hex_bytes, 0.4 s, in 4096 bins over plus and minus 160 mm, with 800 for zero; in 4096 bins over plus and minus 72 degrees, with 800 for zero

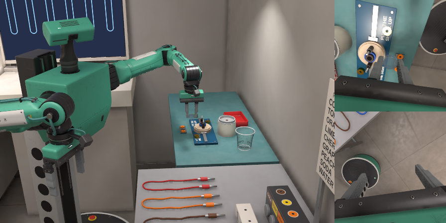R -287 557 877, 0 100 0, -38 0 -92, 110. L 100 705 1659, 1 100 1, -100 1 -3, 31. Base. Camera 812, -1 38 92, 100 2 0

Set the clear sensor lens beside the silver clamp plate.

7FF8068038008008000008C6991B407FD7FE800FFF800800800
